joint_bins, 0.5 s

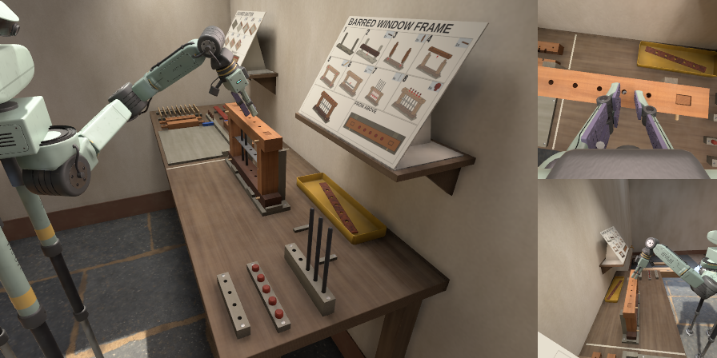R joints -62 102 58 95 -85 -99 -41, 787 132 313, 48 6 -88, 13 -99 0, 22. Torso joints 609. Base. Camera 444 -871 622, 33 81 -48, 93 -38 0

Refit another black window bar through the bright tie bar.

161 141 131 149 121 125 85 47 128 128 128 128
